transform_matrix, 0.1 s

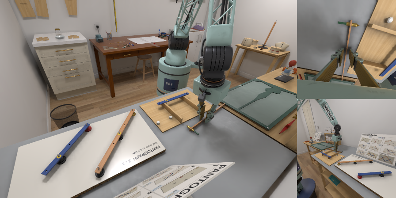R 623 226 32, -21 15 -97, -59 -81 0, 24. Base. Camera 1213 64 512, -79 -19 -58, -26 97 3
matrix: 0.779 -0.591 -0.212 0.623 -0.571 -0.807 0.152 0.226 -0.260 0.003 -0.966 0.032; gripper: 0.024
base: 0.000 0.000 0.000

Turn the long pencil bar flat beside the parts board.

matrix: 0.779 -0.591 -0.210 0.624 -0.571 -0.807 0.151 0.226 -0.258 0.002 -0.966 0.032; gripper: 0.002
